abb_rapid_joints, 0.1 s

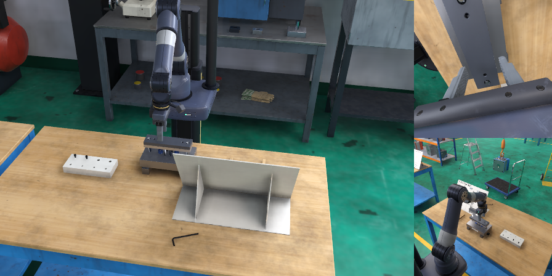R joints -8 35 83 -1 62 -85, 526 60 983, 0 -2 -100, 100 5 0, 59. Torso joints 523. Base. Camera 1956 489 1969, -82 -14 -56, -18 98 2
MoveAbsJ [-7.8,35.5,82.8,-1.1,61.6,-84.7], vmax, fine, tool0;
g_MoveTo 58.9;
Set_torso [523.0];
Set_base [0.0,0.0,0.0];

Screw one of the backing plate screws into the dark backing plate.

MoveAbsJ [-1.5,36.0,81.3,-0.7,62.7,-95.7], vmax, fine, tool0;
g_MoveTo 52.9;
